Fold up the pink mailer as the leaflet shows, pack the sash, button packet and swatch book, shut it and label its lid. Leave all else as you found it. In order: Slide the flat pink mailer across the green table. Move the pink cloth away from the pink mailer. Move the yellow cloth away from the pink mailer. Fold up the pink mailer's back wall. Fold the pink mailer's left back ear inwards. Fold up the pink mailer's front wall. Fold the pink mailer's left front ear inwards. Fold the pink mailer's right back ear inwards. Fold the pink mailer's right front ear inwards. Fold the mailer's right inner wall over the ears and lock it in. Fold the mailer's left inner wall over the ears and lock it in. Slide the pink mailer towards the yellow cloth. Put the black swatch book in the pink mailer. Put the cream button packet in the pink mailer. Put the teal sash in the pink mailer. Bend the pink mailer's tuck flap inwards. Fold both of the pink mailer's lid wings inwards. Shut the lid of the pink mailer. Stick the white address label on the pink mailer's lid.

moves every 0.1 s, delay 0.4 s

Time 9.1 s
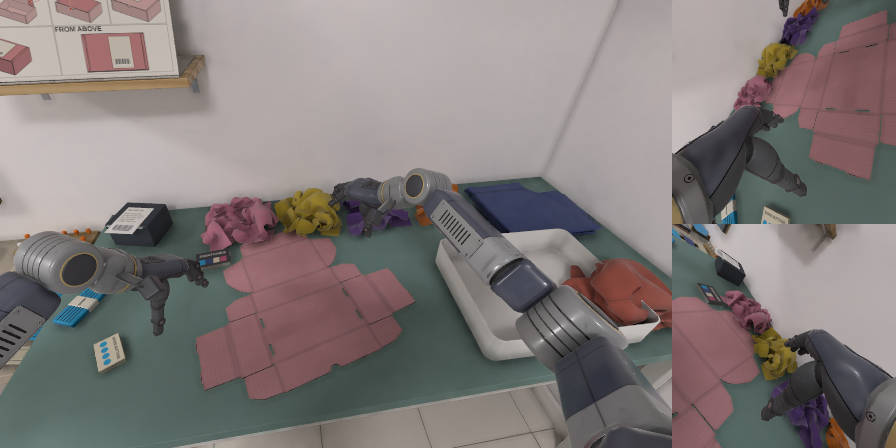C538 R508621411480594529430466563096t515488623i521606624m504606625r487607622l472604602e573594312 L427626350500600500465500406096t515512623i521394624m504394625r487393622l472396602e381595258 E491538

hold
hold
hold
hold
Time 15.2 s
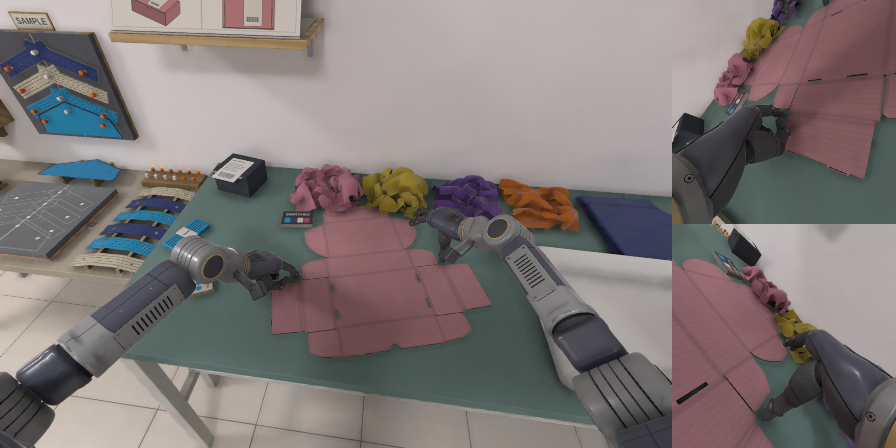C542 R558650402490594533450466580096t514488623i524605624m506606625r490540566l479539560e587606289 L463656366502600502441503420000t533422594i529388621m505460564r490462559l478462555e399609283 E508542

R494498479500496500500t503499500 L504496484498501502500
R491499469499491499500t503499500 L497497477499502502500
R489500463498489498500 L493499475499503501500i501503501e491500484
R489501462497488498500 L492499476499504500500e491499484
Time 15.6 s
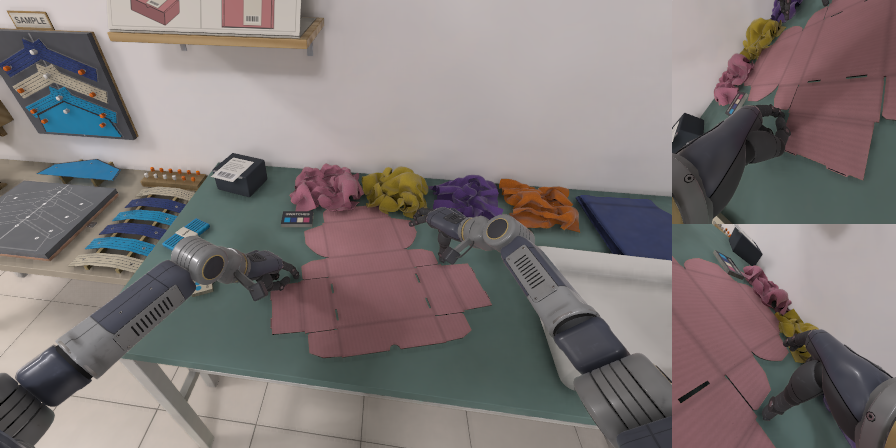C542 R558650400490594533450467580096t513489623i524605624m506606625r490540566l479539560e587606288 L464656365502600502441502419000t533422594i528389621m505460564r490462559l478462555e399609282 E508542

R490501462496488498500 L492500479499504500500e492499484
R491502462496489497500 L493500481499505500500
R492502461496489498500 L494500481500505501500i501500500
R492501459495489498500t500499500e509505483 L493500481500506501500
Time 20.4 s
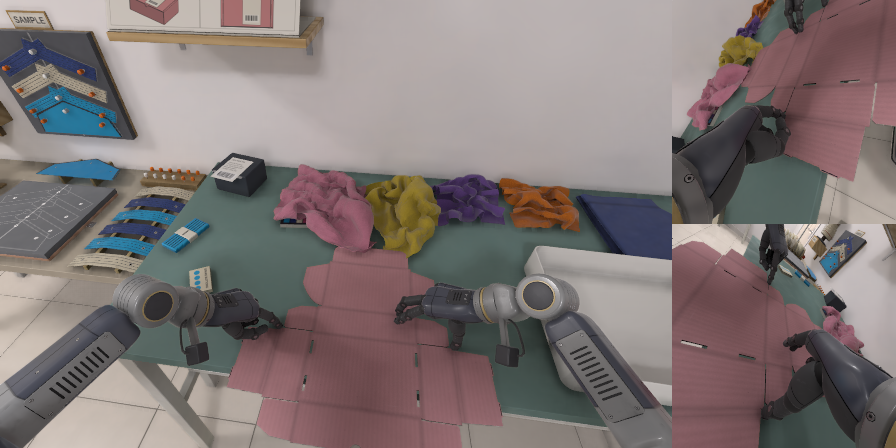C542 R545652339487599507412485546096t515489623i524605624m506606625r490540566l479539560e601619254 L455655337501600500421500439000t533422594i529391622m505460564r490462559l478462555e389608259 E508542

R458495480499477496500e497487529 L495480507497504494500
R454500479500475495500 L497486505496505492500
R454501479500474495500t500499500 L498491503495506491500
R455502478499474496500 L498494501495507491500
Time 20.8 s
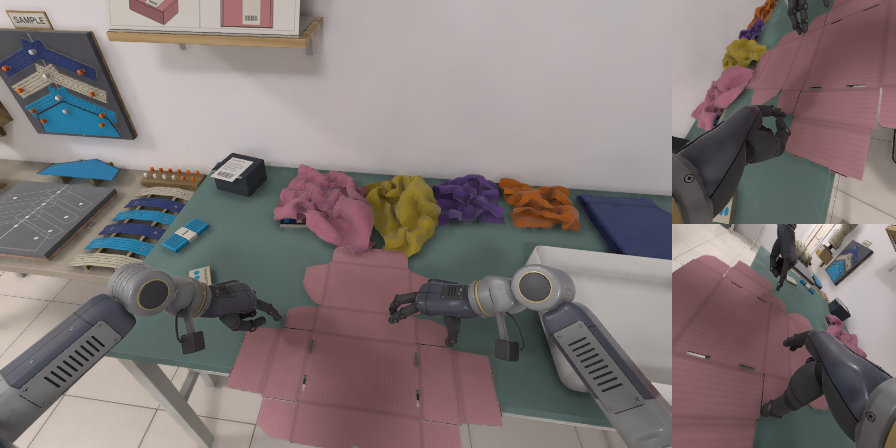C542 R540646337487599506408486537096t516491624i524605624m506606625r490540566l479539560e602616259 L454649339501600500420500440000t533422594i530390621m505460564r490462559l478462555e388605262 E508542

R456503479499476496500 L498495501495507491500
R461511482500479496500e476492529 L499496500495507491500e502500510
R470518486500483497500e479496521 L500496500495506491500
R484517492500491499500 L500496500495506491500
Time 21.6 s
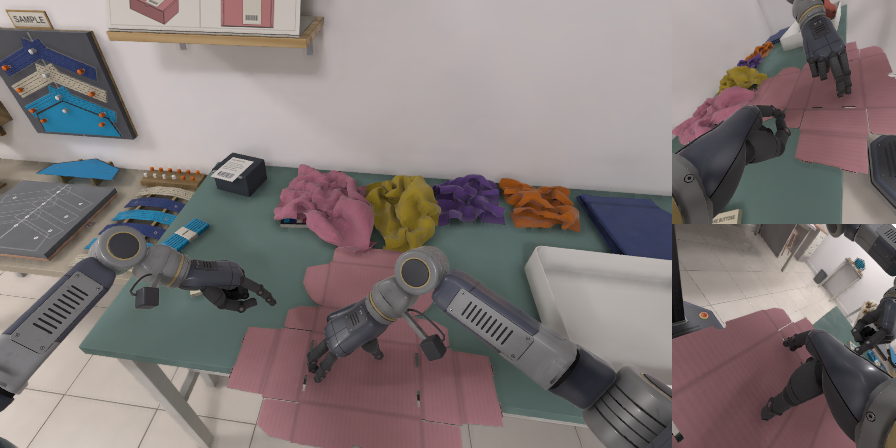C542 R504650320500600500405499469096t515488623i524605624m506606625r490540566l479539560e588608285 L453640342524596484412514454000t533422594i529390621m505460564r490462559l478462555e389604269 E508542

R501505496514500497500 L500498500495507491500
R501505495517500496500 L499498501495507491500
R501505495517500495500m500499502 L499498501495506491500
R501505496517500494500e507499494 L500498501495506491500
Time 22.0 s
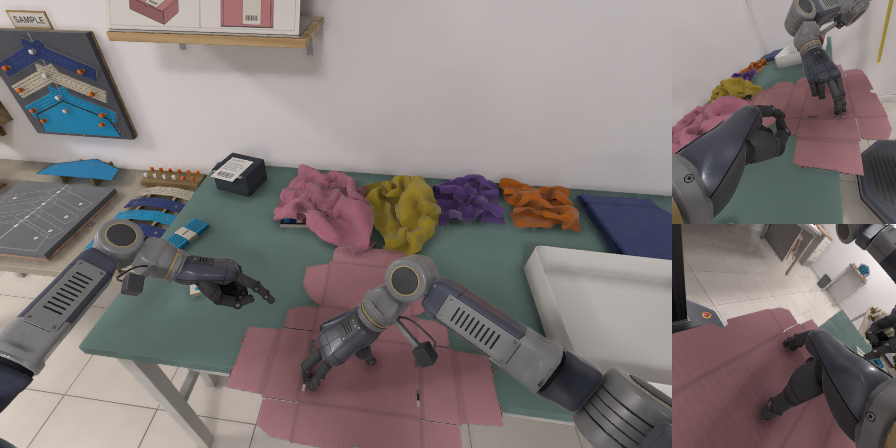C542 R502653319498600501406498467096t515488623i524605624m506607624r490540566l479539560e587610284 L453639342534590474411523462000t533422594i529390621m505460564r490462559l478462555e391605274 E508542

R501505496517501494500i500501500e507500494 L500499501495507492500
R501506497517501495500e505503492 L499499501495507492500
R501506497517501495500m501500502 L499498501495506491500
R502506498517501494500 L500498501495506491500
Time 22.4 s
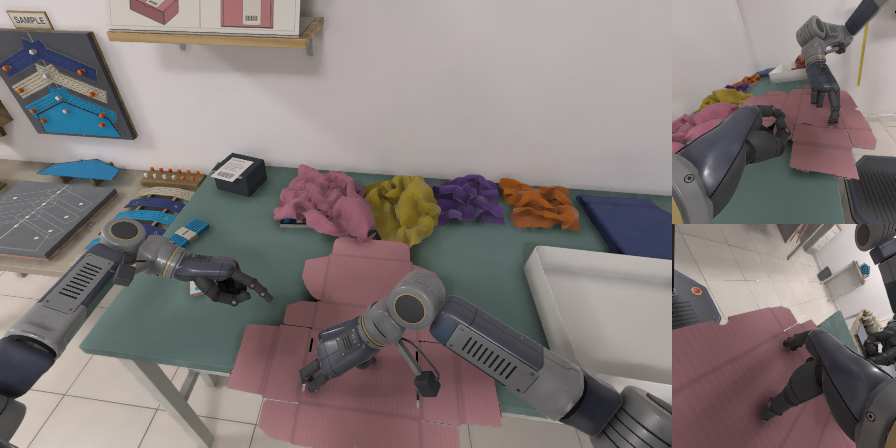C542 R502653319499597523406507467096t515488623i524605624m506607624r490540566l479539560e590612280 L453638342544582463411533468000t533422594i529390621m505460564r490462559l478462555e395605281 E508542

R502507498517502494500m501501502 L500499501495506492500
R502507499518502494500
R502508499518502494500 L500499500499501499500
R503508500517502494500m501503501
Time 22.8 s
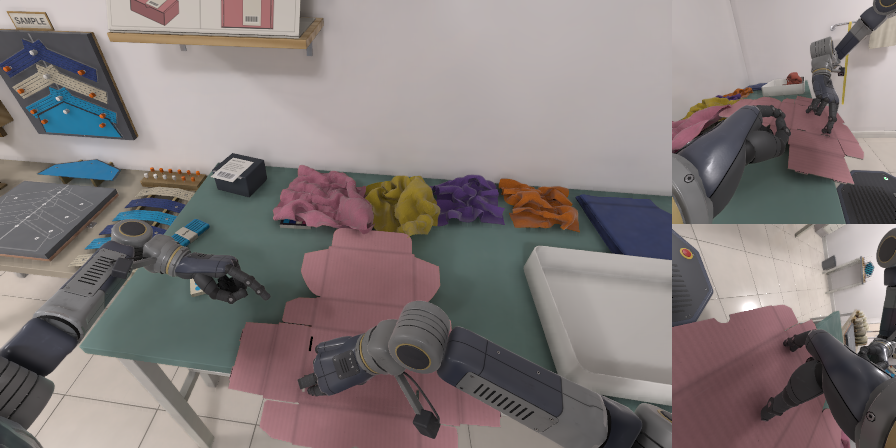C542 R502652318502588547406517471096t516488623i524606624m506605625r490540566l479539560e594614275 L453637342550572452413543474000t533422594i529390621m505460564r490462559l478462555e399605288 E508542

R503508501517502493500 L500500500
R503507502518503494500m502504501
R503507502516503495500 L505501500
R503506504510503495500m502505500 L522501497e501504497
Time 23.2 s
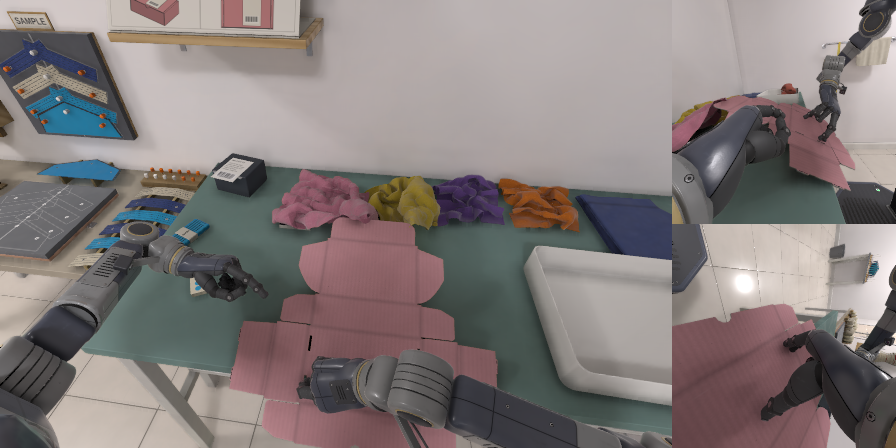C542 R501652316504573568407527477096t516488623i523605625m506604626r490540566l479539560e595617269 L453637342553566447416548477000t533422594i529390621m505460564r490462559l478462555e402605293 E508542

L540500495e503508496
Ri501502499m502506499 L547500494e507511497
L547500494e509511499
Rm502507499 L547500493e511510500
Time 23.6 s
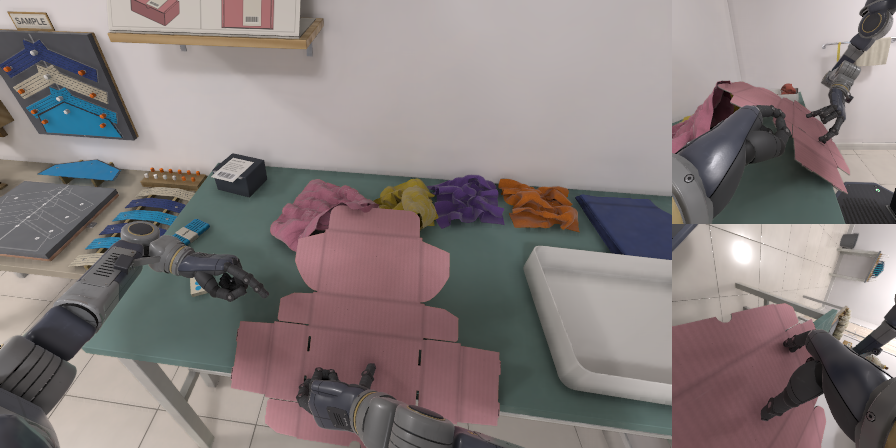C542 R501652315506555583407534484096t516488623i523605624m506604626r490540566l479539560e595621262 L454637343552566446416548477000t533422594i529390621m505460564r490462559l478462555e403605293 E508542

R504505507500503497500 L542500494501500500500e511508502
R504506509495502498500 L526500498504501501500e506503503
R505506511491501499500m502507499 L511501502507502501500e502499504
R505506511489501500500i501504499 L506503505509503501500
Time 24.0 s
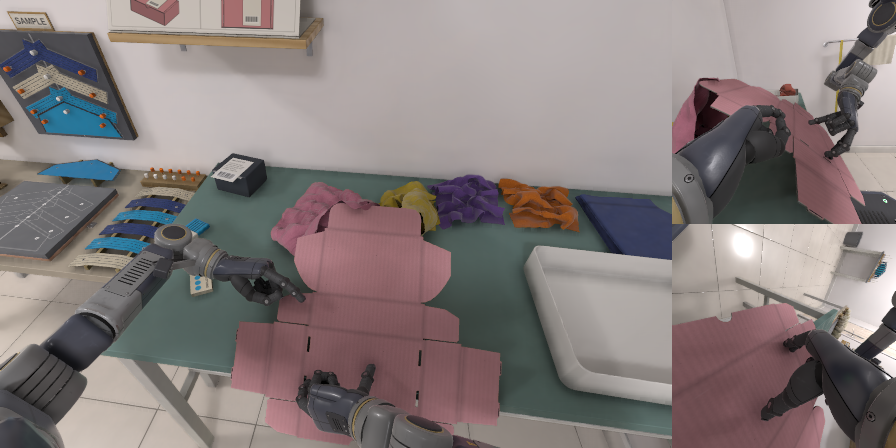C542 R501651315507553585408536485096t515488623i523605624m506604626r490540566l479539560e595621261 L473637340552566446415548477000t533422594i529390622m505460564r490462559l478462555e405609292 E508542

R505507512488501500500m502509499 L505504508509503503500
R505508511488501500500i500505498 L504505509508503504500r499500502
R505509510488501500500m502510500 L503505509508504504500
R505509509488501500500 L502505509509504504500
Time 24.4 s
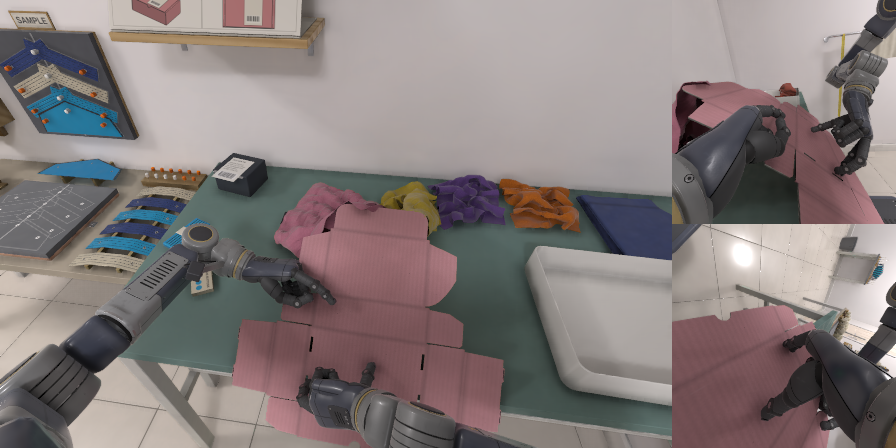C542 R502652316505559580408533481096t515488623i524604625m506604625r490540566l479539560e597619264 L485636340551570450415549480000t533422594i529390621m506460563r490463557l478462555e409610293 E508542

R504509508488501499500i501500500m503510500 L501505509509504505500
R503510507487501499500i500499501 L500505508509504505500
R503510507487501500500i500498501 L500506506509503505500r500499500
R504509507488501500500i501497501m501500500 L499507505508503505500
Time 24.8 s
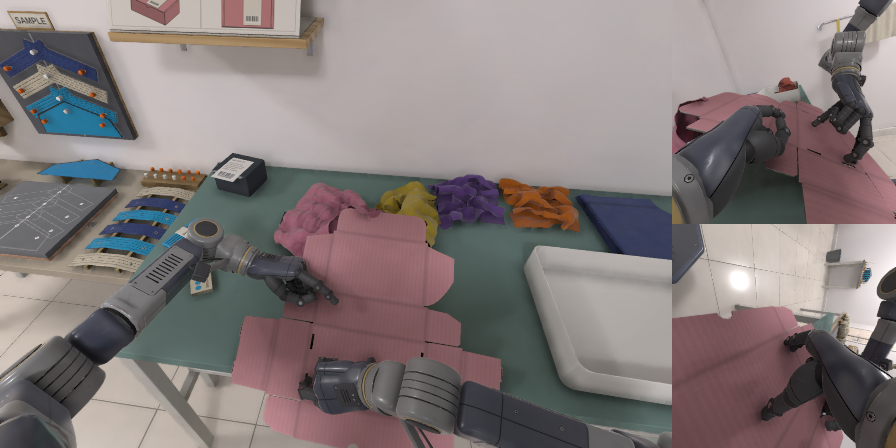C542 R502652317499573568407523473096t515488623i524608623m505605625r490540566l479539560e599614270 L485639343547577457413547488000t533422594i529390622m505460564r490463559l478462555e409609295 E508542

R504509506488500501500m501498500 L499507504508503505500
R503509506488500501500i502495502m500496500 L499508502507502505500
R503510505488501501500t503500500m499495500 L499508501507501505500
R503510505488501501500i503493502m499495500 L498508501507501505500e495495499
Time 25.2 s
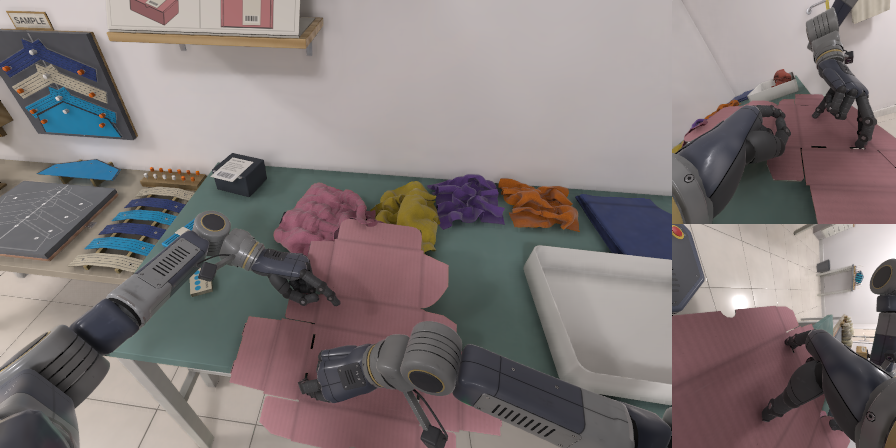C542 R502653318494585552406513468096t514488623i523609623m507612625r490540566l479539560e599609274 L485642347541585466409542497000t533422594i529390621m505460564r490463559l478462555e410607298 E508542

R503510504491500501500i503493502m499495500 L499506498507501506500
R504509501501500503500t504500501i503493503m500495501 L499498492507499509500
R505509499511501505500t506501501i503493503m500499501 L498492486507498511500
R506510498516500507500t506502501 L499492485504498510500
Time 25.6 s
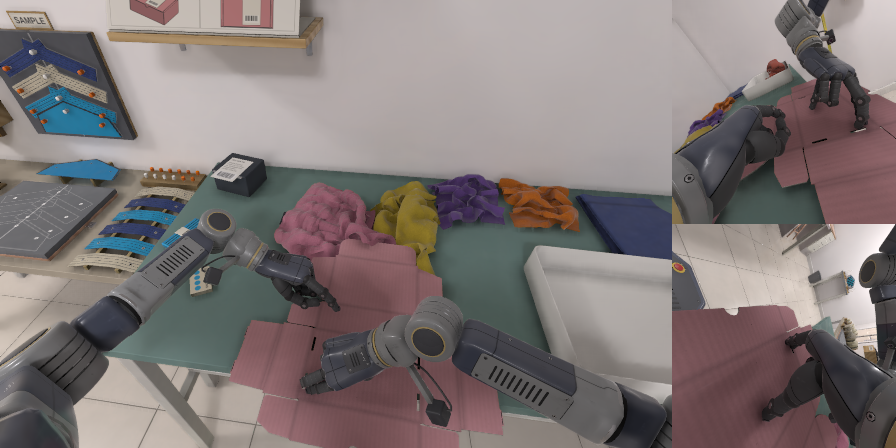C542 R502654319489593535406502466096t513488623i522610623m507611625r490540566l479539560e599608276 L485646348533591475406535504000t533422594i529390622m505460564r490462559l478462555e409606298 E508542

R505510499517500507500t506502501i502492502m500501500e509515466 L499496485500497509500
R505510499516500507500t506503501 L499499485498496507500
R504510499516499507500t507502501 L498500486497495506500
R504510500515500506500t508503501i503491503 L498502486496495505500
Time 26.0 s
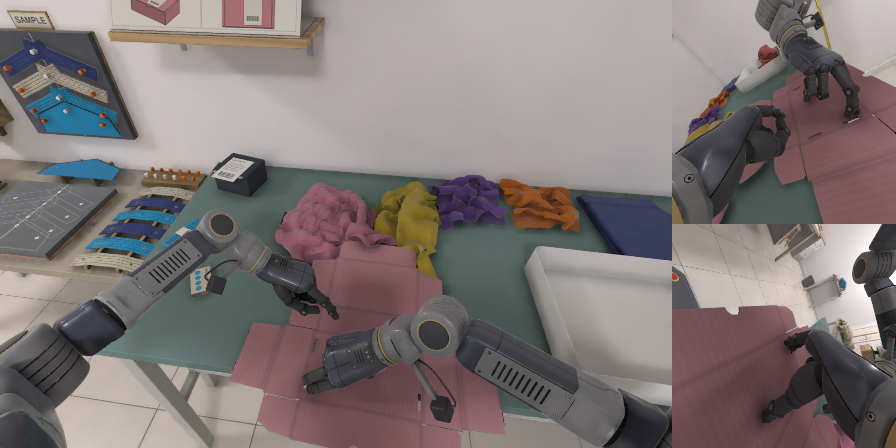C542 R503654319484592536406496466096t513486622i523608623m506605625r490540566l479539560e600610272 L484646345521597485403522507000t533422594i529390622m505460564r490462559l478462555e405604295 E508542

R504510500514500506500t509503502 L498504486496496503500e494498494
R504510501512500505500i504490504 L499506488496497502500
R503509502510500504500t511504502i504489503 L499507490496498501500
R503509502507500503500i504488504 L499507492497498501500
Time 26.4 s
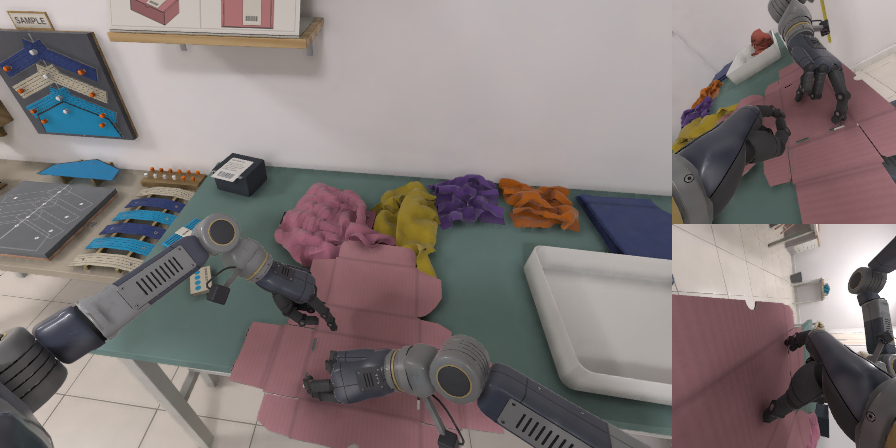C542 R503654318474577558407494465096t512486622i523608623m506606626r490540566l479539560e603616258 L482645339510598484401511501000t533422594i529390622m505460564r490462559l478462555e401602293 E508542

R503509502504500501500t511504502i504488503 L499506494497499501500
R503508503502500500500t512504502i504487504 L500504497
Rt512504502
Rt512505502i504486504 L500500500
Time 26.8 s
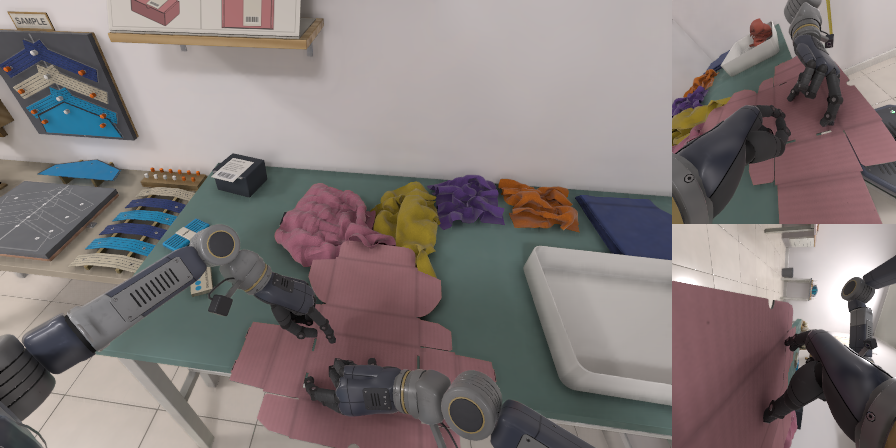C542 R503654318467562571407493464096t512486622i523608624m506606626r490540566l479539560e605617249 L481648333508597479400507495000t533422594i529390622m505460564r490462559l478462555e399602291 E508542

Rt513505502
Ri504487503
Rt513505502
Rt514505502 L500501501
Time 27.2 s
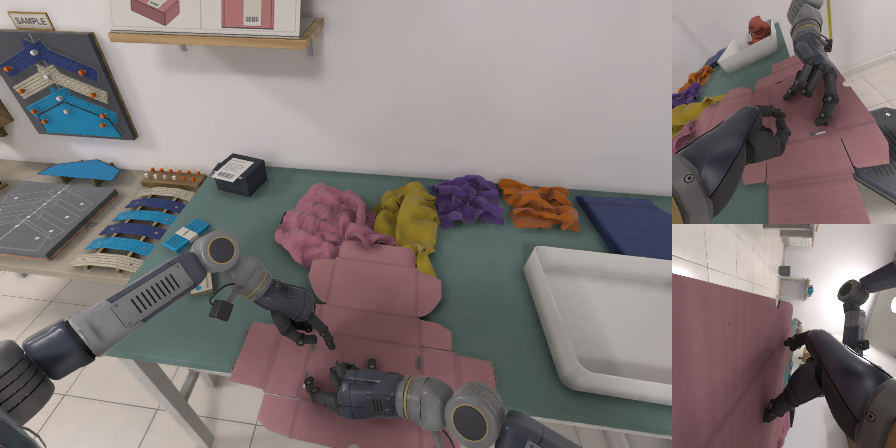C542 R503654318466558574407493463096t513487622i523606624m506606626r490540566l479539560e606616247 L481650331507597476400506494000t533422594i529390622m505460564r490462559l478462555e399603290 E508542

L500501502
Rt514506502
Ri504487503
Rt514506502
Ri505487503
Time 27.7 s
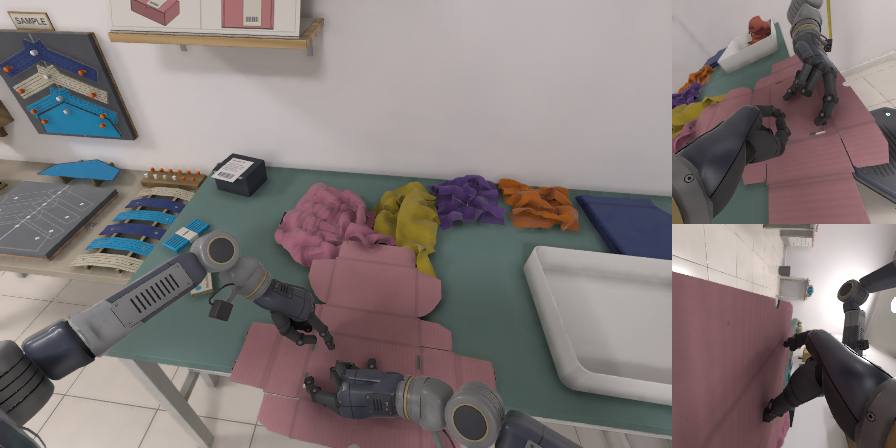C542 R503654318466558574407493463096t513487623i523604625m506606626r490540566l479539560e606616247 L481650332507597477400506494000t533422594i529390622m505460564r490462559l478462555e399603290 E508542

R502509503t515506502
R502509504 L501500502 B498500500
R503509506 L501500504 B497500500
R503510507t515507502 L501500504 B495500500
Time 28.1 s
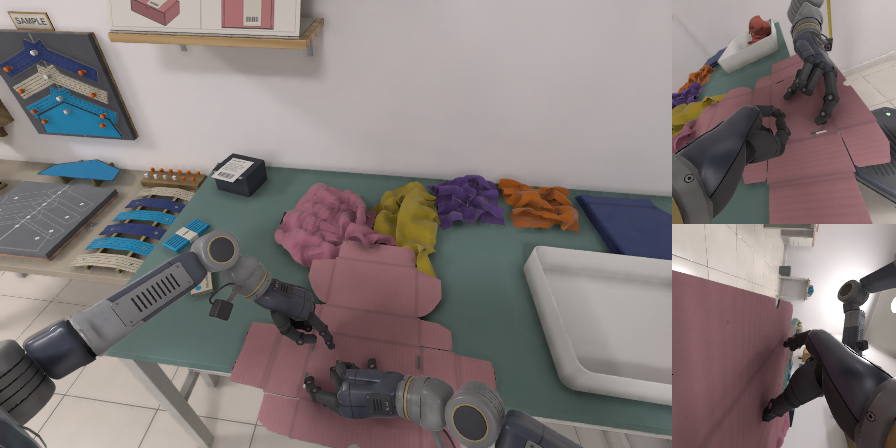C542 R503654318466558574407493463096t514487623i523604625m506606626r490540566l479539560e606616247 L481650332507597477400506494000t533422594i529390622m505460564r490462559l478462555e399603290 E508542

R503510508 L501500505 B494500500
R504510510 L501500507 B492500500
R504510511 L501500509 B491500500
R504510512 L502500510 B490500501
R504510513 L503500511 B489500501
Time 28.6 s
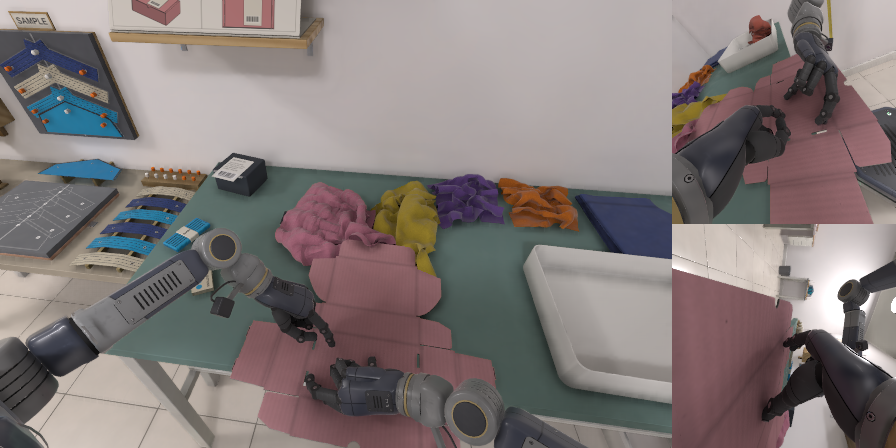C542 R503654319466557574407493463096t515487623i524604625m506606626r490540566l479539560e606616248 L481650333507597477400506494000t533422594i529390622m505460564r490462559l478462555e400603291 E508542

R504510515t516507502 L502500512 B488500500
R504510516t516508502 L502500513 B487500500
R505510517 L502500514e506494510 B486500501
R505510517t515508502 L503500515 B485501501
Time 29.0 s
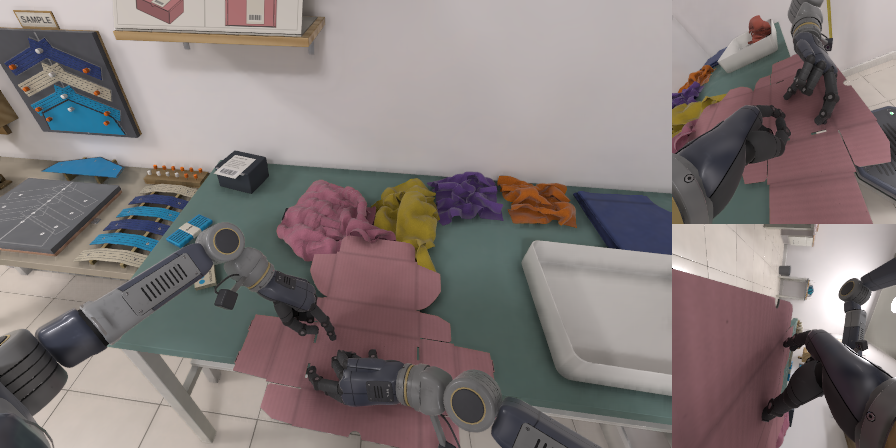C542 R504654323466557574407493463096t514487623i524604625m506606626r490540566l479539560e606616251 L482650337507597477400506494000t533422594i529390622m505460564r490462559l478462555e401602294 E508542

R504510518 L503500515 B485501500
R504510518 L502500515 B485500500
R504510519 L502500517 B484500501
R505511519499501499500t514509502 L503500517 B484500501
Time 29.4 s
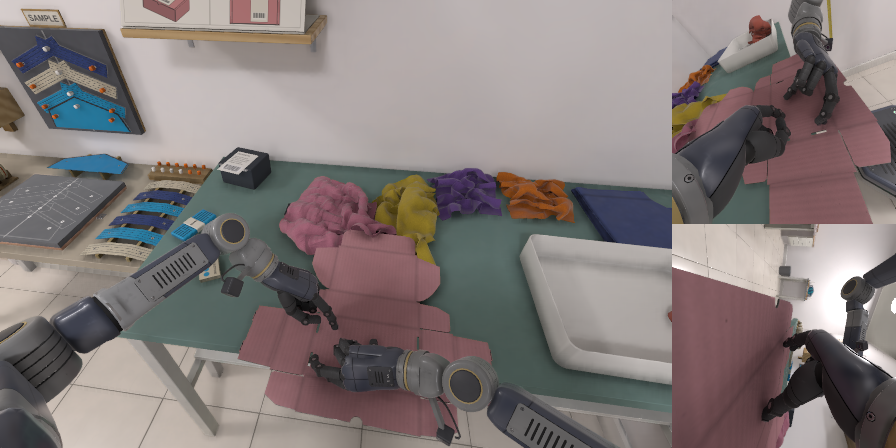C542 R505654329466557574407493463096t515487623i524604625m506606626r490540566l479539560e604616254 L483650343507597476400506494000t533422594i529390622m505460564r490462559l478462555e404601298 E508542

R504511519 L503500516 B484500500
R504510519t513509502 L502501516 B484500500
R504511519 L503501516 B484500501
R504511519t512509503 L503500516 B484500501
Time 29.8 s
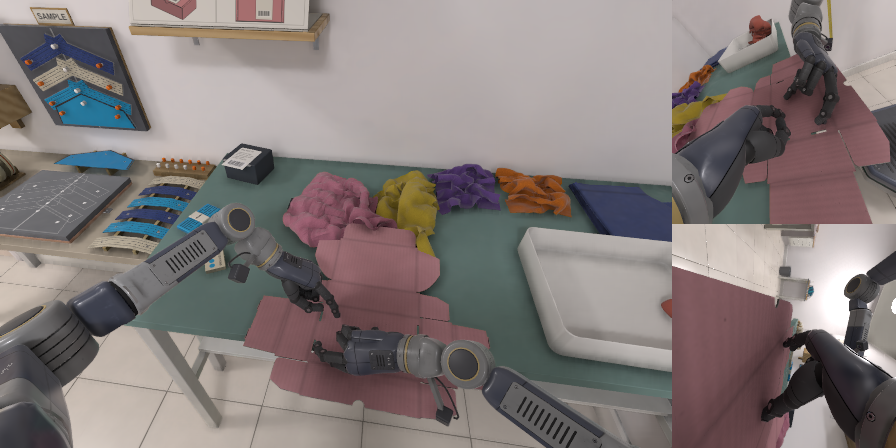C542 R506654336466558574407493463096t515487623i524603625m506606626r490540566l479539560e602617257 L484650350507597476400506494000t533422594i529390622m505460564r490462559l478462555e409599303 E508542

R504511518 L502500515 B485500500
R503510517t511510503e494500511 L502500515e510493510 B486500500
R503510517e495499511 L502501514e510493510 B486500501
R503510516 L502501513 B487500501
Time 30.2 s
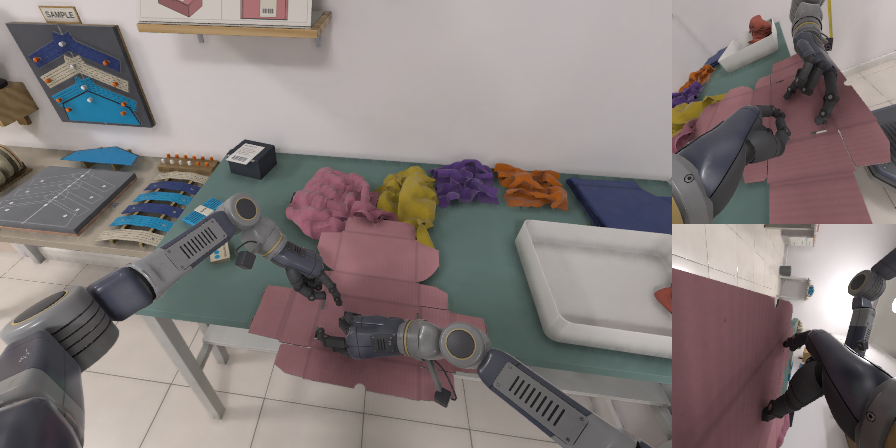C542 R507654343466558575407493463096t515487623i524604625m506606626r490540566l479539560e600617261 L485650357507597476400506494000t533422594i529390622m505460564r490462559l478462555e414598307 E508542

R503510514 L502500512 B488500500
R502510513 L502500511 B490500500
R502510512 L501500509 B491500500
R502510511 L501500508 B492500501
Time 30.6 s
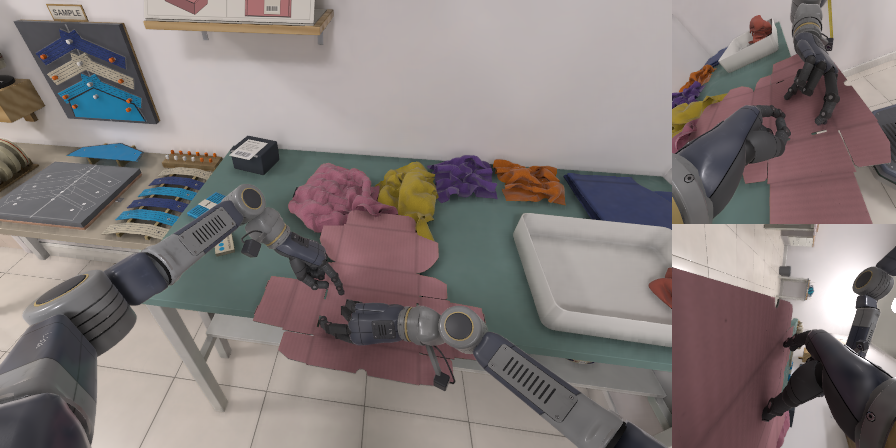C542 R508653349466558574407493463096t514488623i523604625m506606626r490540566l479539560e598617265 L486650363507597476400506494000t533422594i529390622m505460564r490462559l478462555e419595312 E508542

R502510509 L501501507 B493500501
R502510508 L500501506 B495500500
R501510506 L500501504 B496500500
R501510505 L501501503
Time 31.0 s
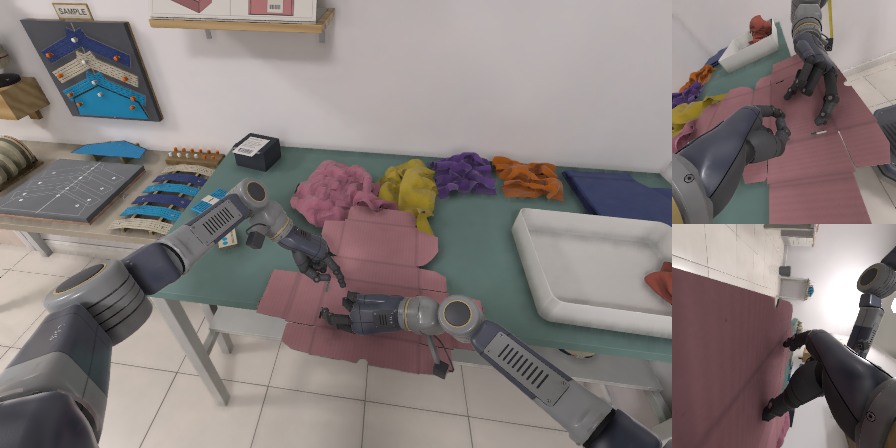C542 R509653354466558574407493464096t514488623i523604625m506606626r490540566l479539560e596617268 L487650368507597477400506494000t533422594i529390622m505460564r490462559l478462555e423593315 E508542

hold
Ri505487503
L499500500
L499500500
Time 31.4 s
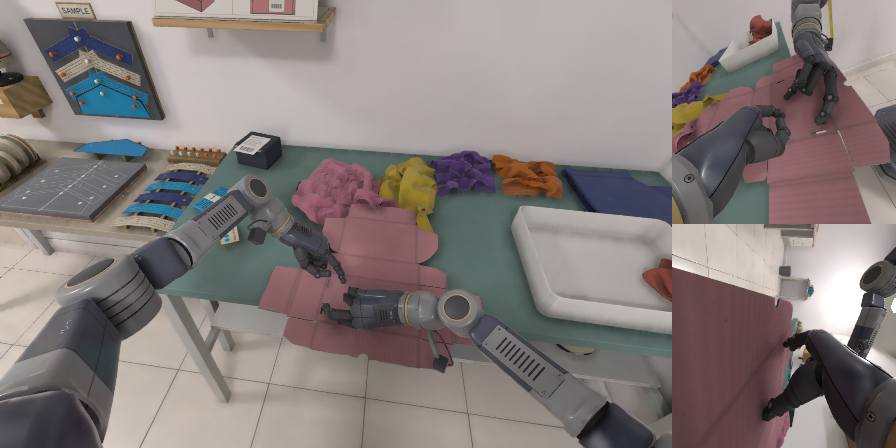C542 R509653356466558574407493464096t514488623i523604625m506606626r490540566l479539560e595616269 L487650370507597477400506494000t533422594i529390622m505460564r490462559l478462555e426592316 E508542

hold
hold
R500505502498500499500 L501497504
R501508503494500497500 L502493507
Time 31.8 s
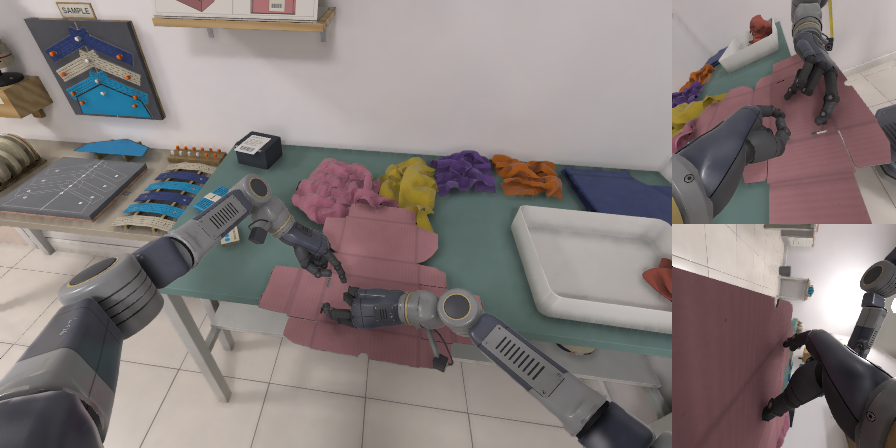C542 R509653357466558574407493464096t514488623i524604625m506606626r490540566l479539560e595616269 L487650371507597477400506494000t533422594i529390622m505460564r490462559l478462555e426592316 E508542

R500509504488500494500 L503490510501500500500
R500509504483500492500t510509502 L502490512502499500500
R500509505480500490500t510508502 L501493514502498500500
R500509505478500490500t510508502i503489502e489469537 L501495515502497500500
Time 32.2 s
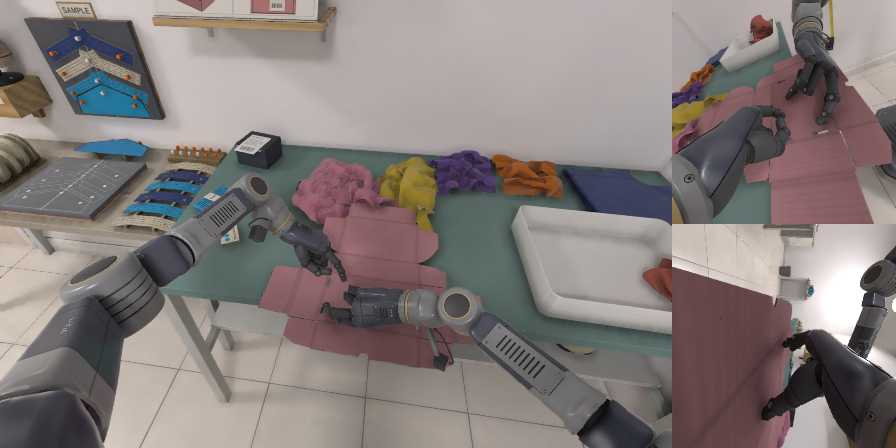C542 R509653357467559573407492464096t515488623i525602625m506606626r490540566l479539560e596616270 L488649372507597476400506494000t533422594i529390622m505460564r490462559l478462555e427592316 E508542

R500510504479500490500t509508502 L500498514503496501500
R500510504480500490500 L497501513504494501500
R500511503481500491500t508508502 L492504513504491501500
R501509503483500492500t504513502i501488503m500496500 L487507511503490501500
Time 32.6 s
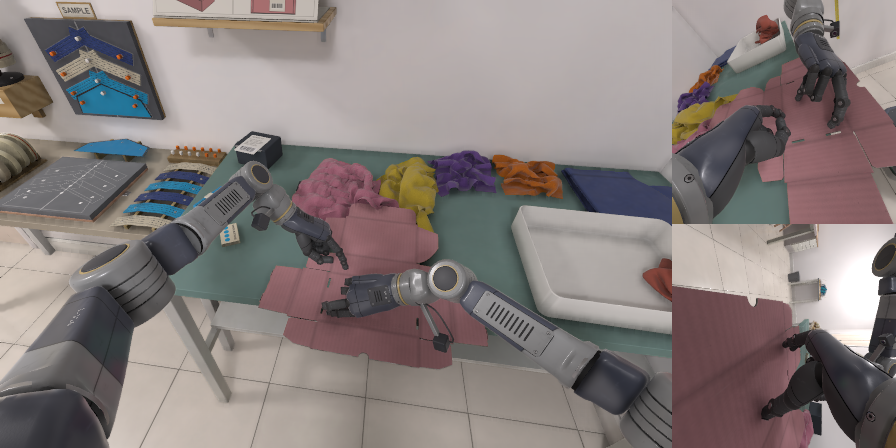C542 R509653357474579556406494466096t515488623i524603625m506606626r490540566l479539560e596605282 L489645377508597479400506492000t533422594i529390622m505460564r490462559l478462555e431589319 E508542

R501500501487500493500t501510502i499493501m500495500 L487505506502490502500
R505491500491502496500t500523504i499489502m500491501r500500498l500500499 L488502502501490504500
R522490501495514498500t500538501i498481502m500483501r500500497l500500497e517490495 L489500500501490504500
R540493503498527499500t502548494i498477500m499477499l501500497e537491482 L489499498501490504500e484498494
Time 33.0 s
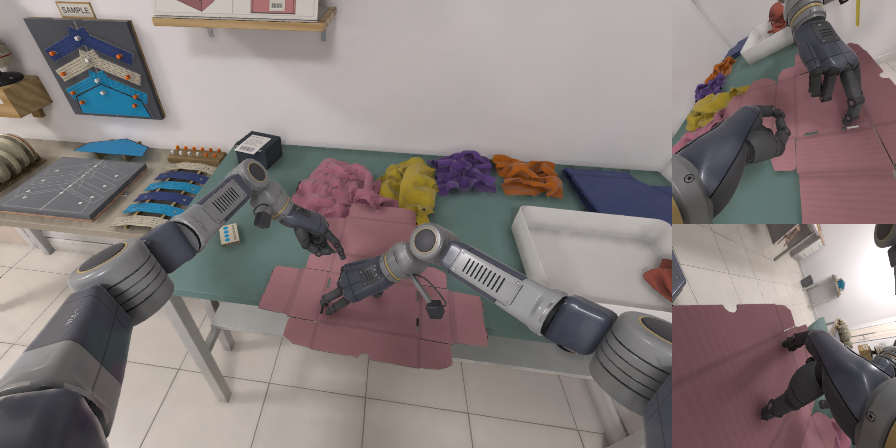C542 R509653358485594531406496467096t516488623i525603625m506606625r490540566l479539560e588594295 L486646383508599485402505482000t533422594i529390622m505460564r490462559l478462555e430588318 E508542

R548496503499532499500t502538492m499481498r500500497e541493475 L489498497501491504500e486497495
R545498503500531499500t499485499i501500498m500495499r500500502l500500502e534493477 L489499499501491503500e488498495
R527505502500519500500t498463502i501516498m501510500l500500502e518498486 L488501500501491503500
R508507500t498457503i501522499m501517501r500500502 L491501500500493502500
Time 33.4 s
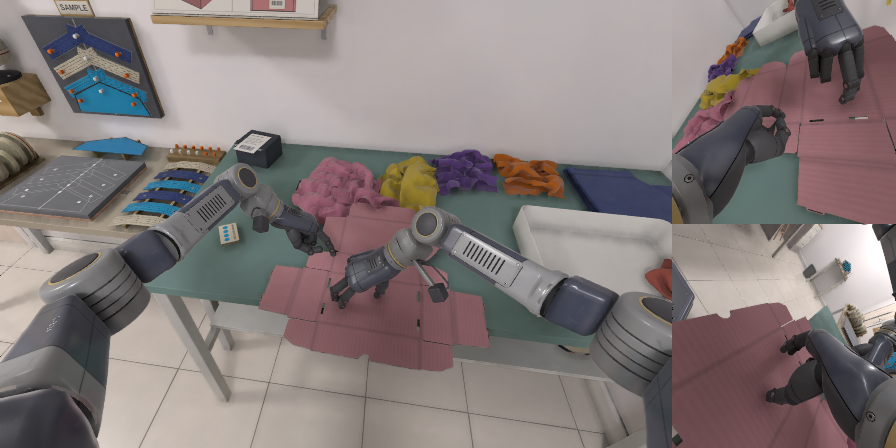C542 R516650358494598521402498482057t516518627i523587627m506592626r490540564l479539558e588589296 L481647384505599487406501467000t533422594i529390622m505460564r490462559l478462555e423590314 E508542

Rm500513500r500500501l500500501
Ri500507500
L501499498
hold
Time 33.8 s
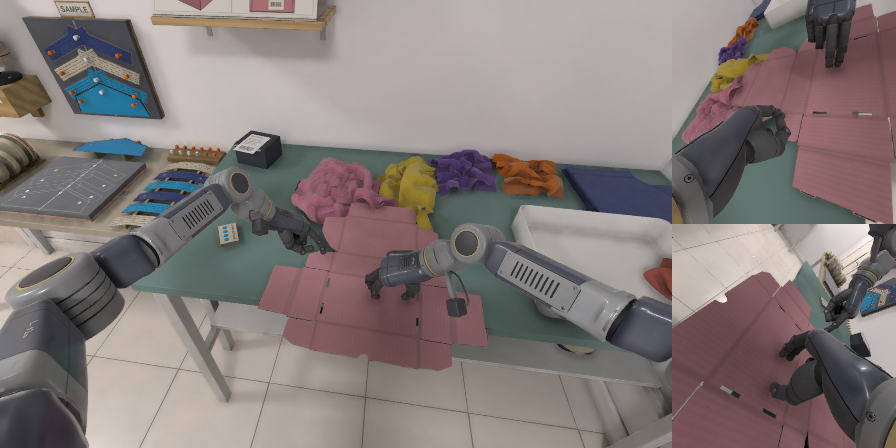C542 R531651360502598521402498517056t516514625i523585626m506586625r490540565l479539559e601586288 L475647384502599489411497454000t533422594i529390622m505460564r490462559l478462555e416589312 E508542

hold
R500501498 L498499498500499501500
R500504498 L496499498501497502500
R500509498 L493499498501494502500
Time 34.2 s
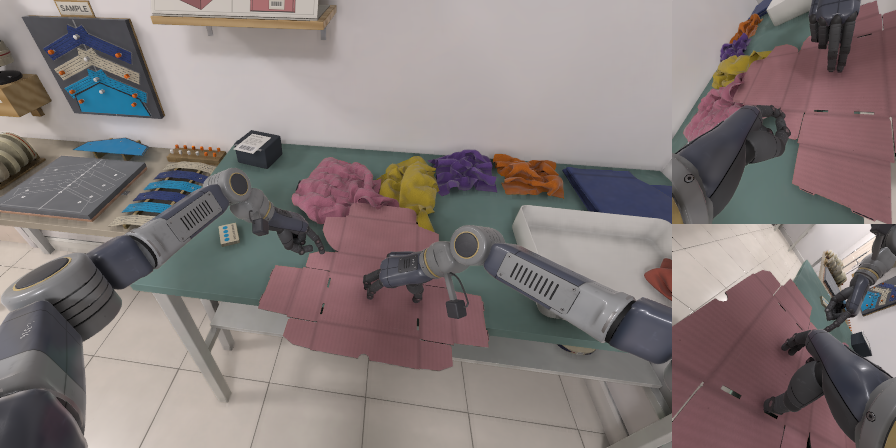C542 R531652360502598521401498517083t515497624i524596626m506596625r490540566l479539559e602586287 L475647384502599489412496453000t533422594i529390622m505460564r490462559l478462555e415589311 E508542

R500512498 L491499499501492503500
R501513498 L494500500500495502500
L498501501
Rt502502501i502501500
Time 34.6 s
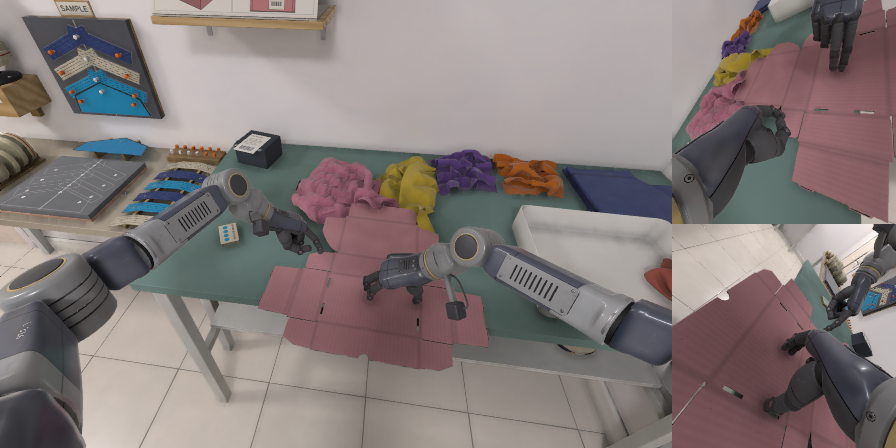C542 R531652359502598521401498517083t515497624i523596626m506596625r490540566l479539559e602587287 L474647384500599489413495450000t533422594i529390622m505460564r490462559l478462555e414588311 E508542

hold
Rt503502501i502502500
Ri502502500 Lt500506508i499500500m500501504
Rt503503500 Lt497527524i497502502m500499524r500500501
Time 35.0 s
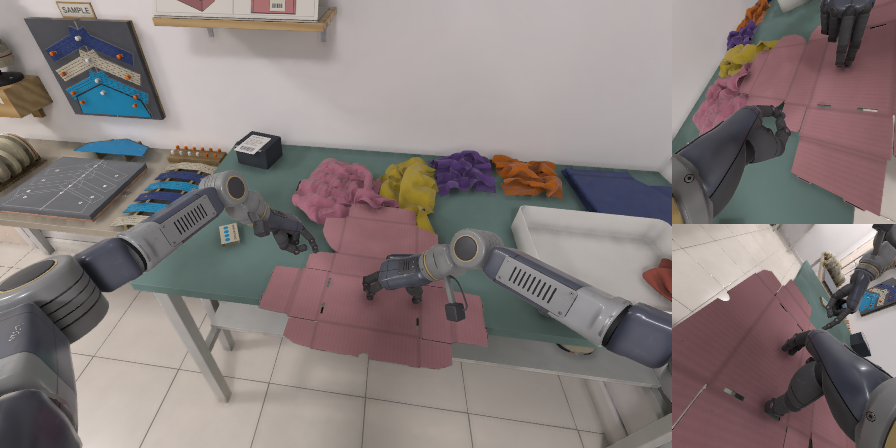C542 R530653360501598521402497517084t513496624i522595626m506596625r490540566l479539559e602588288 L471647385499599490417493445000t533422594i529390622m505460564r490462559l478462555e412588311 E508542

Lt490564532i496504503m500474553r501500502l500500501
Ri503502499 Lt487576523i496505503m500441556r500499505l501500502
Ri503502499 Lt487557509i497503501m501442537r500499504l501499504
Rt503503501 Lt490537496m501460510
Ri502502500 Lt494518496m501480500r500500502
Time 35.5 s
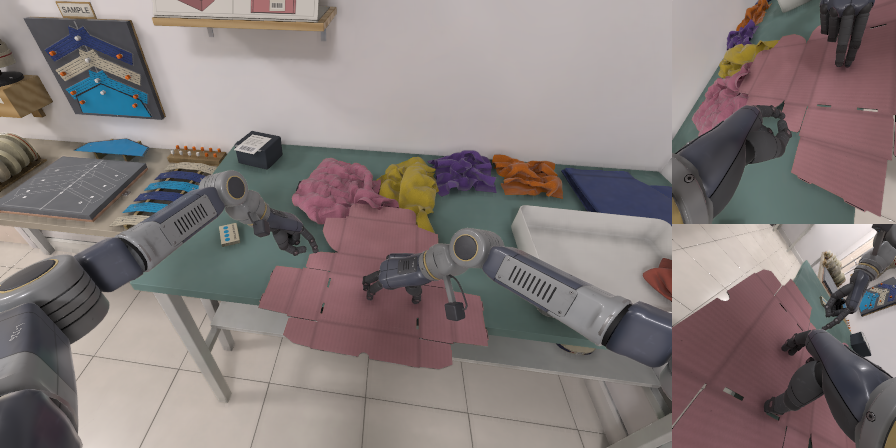C542 R530653360501598521402497517084t514497624i523595626m506596625r490540566l479539559e601588288 L472647385499599490417493445000t533429603i528390622m506462570r490462559l478462555e412588311 E508542

Rt503504501 Lm500489499r500499502
Rt503504501 L500500500500499500500l500499501
hold
R501510498t503504501 L500498500500498500500
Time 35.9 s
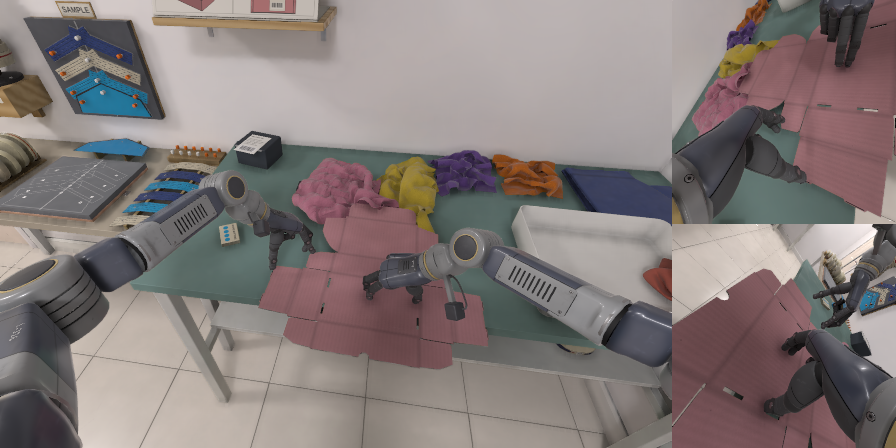C542 R531653360502598521402498518084t515497624i524596625m506596625r490540566l479539559e601588288 L472647385499599490417493445086t518502626i524397625m506404626r490461564l479462558e412588311 E508542

R501496498 L500488500501491500500
R500481495t503504501i502502501e506486500 L500476499502483501500
R495477480500501500500t500501500i500500501 L503470496503479501500
R492485461499501500500t498498499i499498500 L506470494503478501500e489477499
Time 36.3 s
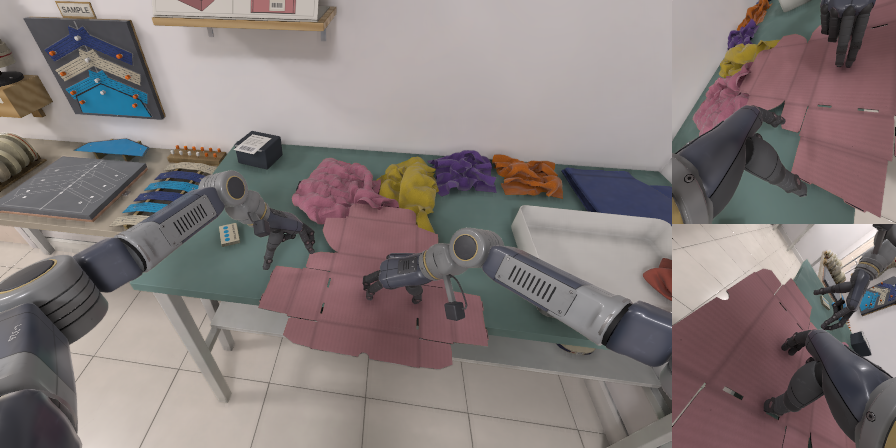C542 R531653360502598521402498518084t515497624i524596625m506596625r490540566l479539559e601588288 L472647385499599490417493444096t515512623i523398625m506394625r490460566l478461559e412588311 E508542

R491492453498501500500i498498500 L511473492503478501500e495475503
R491494453497501500500 L515476492503478501500e500476505
R490495455497501500500t499499500i499500500 L518478492502478500500e506479508
R490495455498501500500 L519479492502478500500e512481511
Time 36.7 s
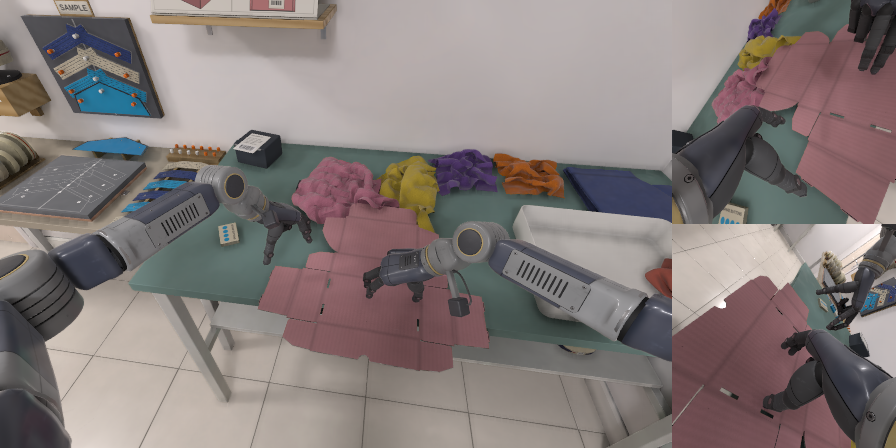C542 R530647355503598520402499518081t517501625i526598626m506596625r490540566l479539559e605583286 L472638383500600492431494428096t515512623i523398625m506393625r490460566l478461560e406582307 E508542

R490495454498501500500 L519479491503478501500e515482512
R490494453497501500500 L518480490503479501500
R490494454497501500500 L512487493501487500500
R490495454497501500500e505498493
